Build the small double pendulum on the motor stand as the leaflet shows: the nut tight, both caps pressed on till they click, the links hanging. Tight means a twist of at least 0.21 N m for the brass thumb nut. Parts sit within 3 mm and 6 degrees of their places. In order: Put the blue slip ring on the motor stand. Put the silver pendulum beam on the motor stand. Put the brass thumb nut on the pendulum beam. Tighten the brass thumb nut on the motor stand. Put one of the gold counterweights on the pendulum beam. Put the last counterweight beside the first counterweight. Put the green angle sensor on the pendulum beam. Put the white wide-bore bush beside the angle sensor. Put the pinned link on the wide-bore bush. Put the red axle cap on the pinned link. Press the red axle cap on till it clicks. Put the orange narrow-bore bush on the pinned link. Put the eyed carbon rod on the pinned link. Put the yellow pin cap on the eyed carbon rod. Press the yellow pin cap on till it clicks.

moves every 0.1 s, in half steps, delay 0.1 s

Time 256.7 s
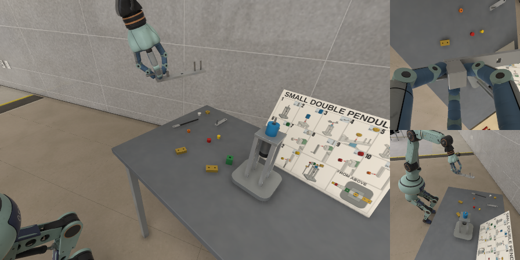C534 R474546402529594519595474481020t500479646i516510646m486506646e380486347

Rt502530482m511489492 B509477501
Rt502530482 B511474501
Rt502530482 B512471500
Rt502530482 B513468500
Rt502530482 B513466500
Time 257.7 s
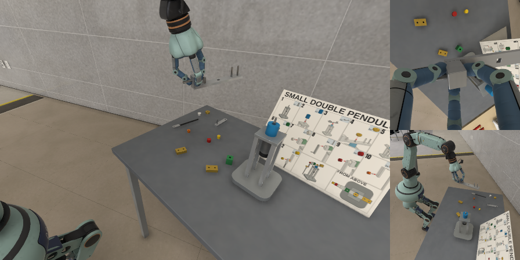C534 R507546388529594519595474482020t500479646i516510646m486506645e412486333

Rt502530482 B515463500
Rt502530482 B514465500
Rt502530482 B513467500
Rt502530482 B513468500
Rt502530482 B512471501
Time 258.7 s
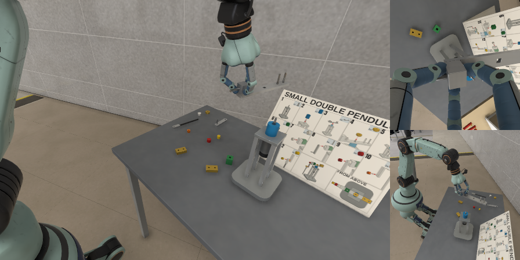C534 R540546375529594519595474482020t500479646i516510646m486506645e446486319

Rt502530482 B503494500
Rt502530481
Rt502530481
Rt502530481
Rt502530482i475472476
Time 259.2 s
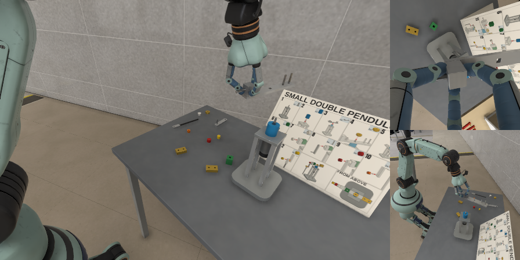C534 R543546374529594519595474482020t500480646i516510646m486506645e449486318

Rt502530482
Rt502530482m512489492
Rt502530482
Rt502530482
Rt502530482
Rt502530482
R500498496500498498500t502530482
R504494482496492498500t502530482
R510488462492484496500t502530482
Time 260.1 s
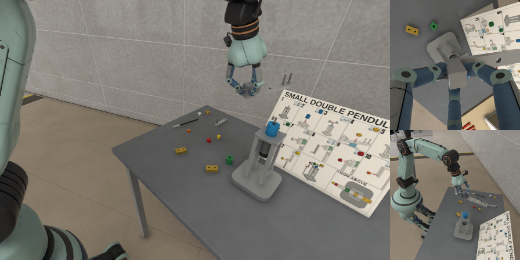C534 R543546373529594519595474482020t500480646i516510646m486507645e449486318

R514482442488474494500t502530482
R514478428486464496500t502530482
R522480422492460506500t502530482
R528488426498462516500t502530482
R526504440502470518500t502530482
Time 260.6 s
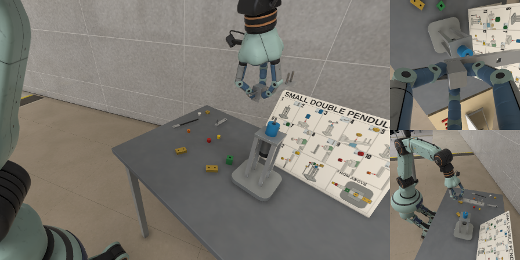C534 R547541358525595518596472510020t500480646i516510646m487507645e450486314

R516518462504480512500t502530482
R506528482504490506500t502530482
R500528496t502529482
Rt502529482
R500504500t502530482
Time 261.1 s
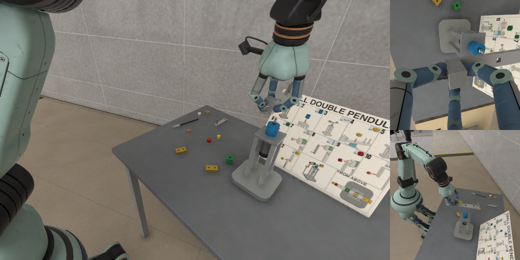C534 R550546348512596523595482526020t500480646i516510646m487507645e458489313

R500500500500500500500t502530482
Rt502529482
Rt502529482
R500502500t502529482
R500512502498502498500t502530482
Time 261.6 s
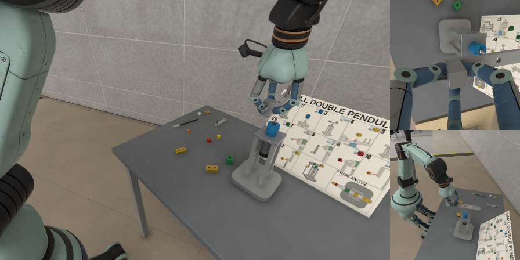C534 R550547349512597523595482526020t500480646i516510646m487507645e458489313

R500520502496504496500t502529482
R500524504494504496500t502529482m512489492
R502522502496504496500t502529482
R502520502498504496500t502529482
R500520502498502498500t502529482
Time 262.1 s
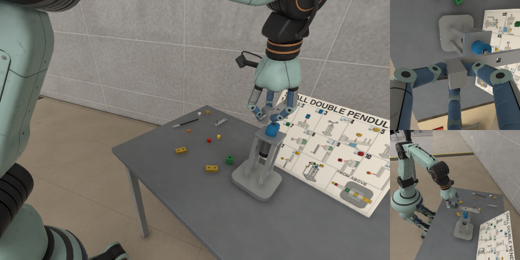C534 R551553349516597519595480523020t500480646i516510646m487507645e457489314

R500516500t502529482
R500512500t502529482
R500508498t502529482
Rt502529482
R500498500t502529482
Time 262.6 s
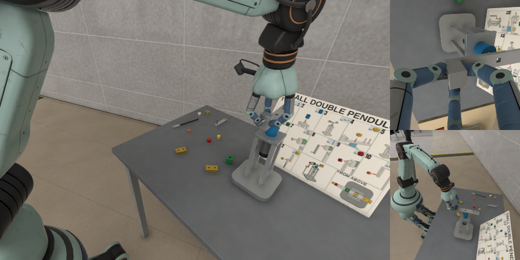C534 R551557349516597518595480523020t500480646i516510646m487507645e457489314

Rt502529482
Rt502529482
Rt502529482
R500500498t502529482
R500502498t502529482
R500502498t502529482m512490492
R500504500t502529482
R500506500t502529482
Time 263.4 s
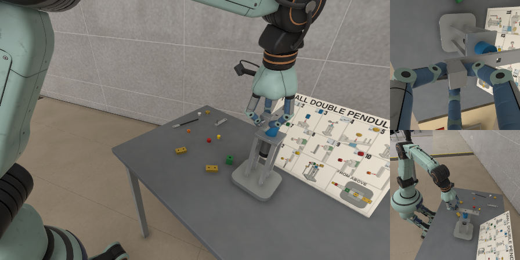C534 R551557349516597518595480523020t500480646i516510646m487507645e457489314

R500508500t502529482
R500510500t502529482
R500510500t502529482
R498506500t502529482
Rt502529482
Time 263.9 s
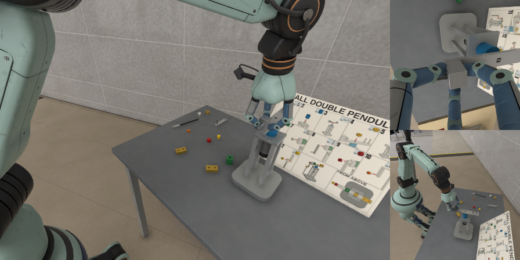C534 R551560349516597518595480523020t500480646i516510646m487507645e457489314

Rt502529482
Rt502529482
Rt502529482
R500500498t502529482
Rt502529482
Rt502529482
R500502500t502529482i474472475
R500504500t502529482
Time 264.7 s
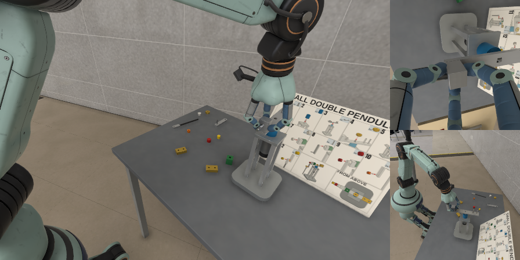C534 R551560349516597518595480523020t500480646i516510646m487507645e457489314

R500504500t502529482
R500504500t502529482
R500504500t502529482
R500506500t502529482
R498508500t502529482
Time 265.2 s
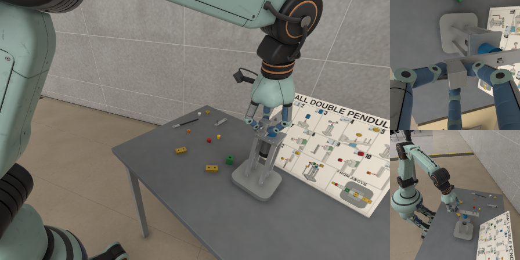C534 R551562349516597518595480523020t500480646i516510646m487507645e457489314

R498506498t502529482
R500504498t502529482
Rt502529483
Rt502529483
Rt502529482
Rt502529482m512489492
Rt502529482i475473476
Rt502529482
R498500500t502529482
Rt502529482
